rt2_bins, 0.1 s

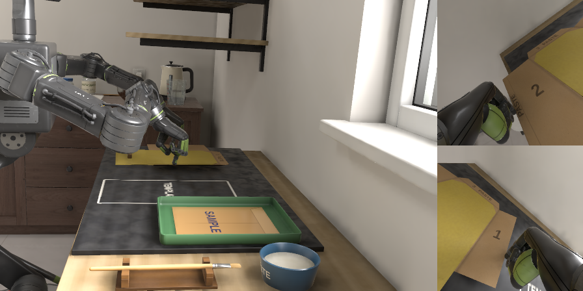R 446 -122 49, 0 -2 -100, 99 -11 0, 0, tips 21 44 80, 17 50 125, 6 44 75, -10 40 66, -22 39 59. L 505 262 19, -1 -8 -100, -100 9 0, 0, tips 21 -44 80, 18 -46 124, 6 -44 74, -10 -40 66, -22 -39 60. Base. Camera 216 -1454 413, 26 94 -22, 97 -25 6

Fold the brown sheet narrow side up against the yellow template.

0 128 130 132 128 128 128 255 128 128 128 128 128 128 128 128 128 128 128 128 128 128 128 128 128 128 128 128 128 255 128 128 128 128 128 128 128 128 128 128 128 128 128 128 128 128 128 128
